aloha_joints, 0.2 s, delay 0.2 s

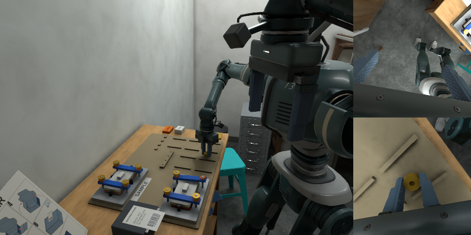R joints 55 88 -99 132 -123 59 22, 239 -342 30, 0 1 -100, -53 85 1, 25. L joints 151 60 -111 104 -52 115 -133, 331 301 495, 0 0 -100, 0 -100 0, 110. Torso joints 465. Base. Camera 549 628 649, -16 -91 -39, -98 18 -3
[2.640, 1.047, -1.929, 1.823, -0.908, 1.999, -2.313, 1.00, 0.959, 1.529, -1.727, 2.298, -2.152, 1.038, 0.377, 0.23, 0.465, 0.000, 0.000, 0.000]

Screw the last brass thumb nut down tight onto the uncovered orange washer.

[2.641, 1.045, -1.928, 1.820, -0.907, 2.001, -2.314, 1.00, 1.064, 1.455, -1.711, 2.374, -2.095, 1.184, -0.165, 0.22, 0.464, 0.000, 0.000, 0.000]
